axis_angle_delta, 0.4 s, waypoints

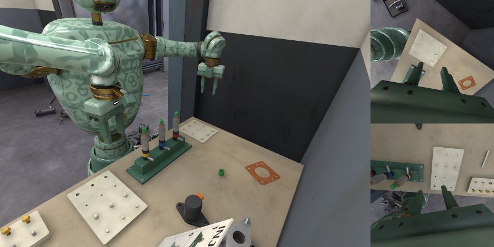R 428 -193 232, -1 0 -100, 30 -95 0, 45. L 429 306 232, 0 0 -100, 95 31 0, 45. Base. Camera 843 -406 543, -52 68 -52, 77 63 6

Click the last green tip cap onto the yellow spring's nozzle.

done
